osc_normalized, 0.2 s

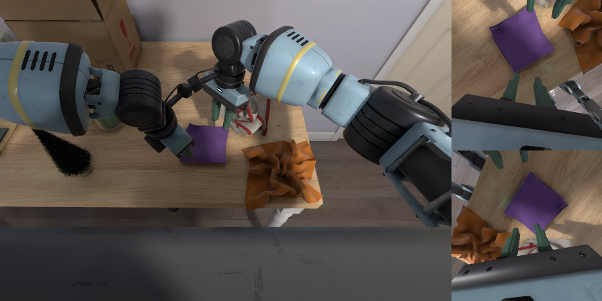R 544 13 873, -16 15 -98, 71 71 -1, 31. L 455 105 873, 16 -16 -97, -73 -69 0, 31. Base. Head 0 58. Camera 163 0 1337, 53 0 -85, 0 -100 0

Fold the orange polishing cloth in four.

[-0.023, 0.008, -0.002, 0.000, -0.012, 0.185, 0.44, -0.081, -0.029, 0.000, 0.004, 0.006, 0.113, 0.44, 0.000, 0.000, 0.000, 0.000, 0.000]
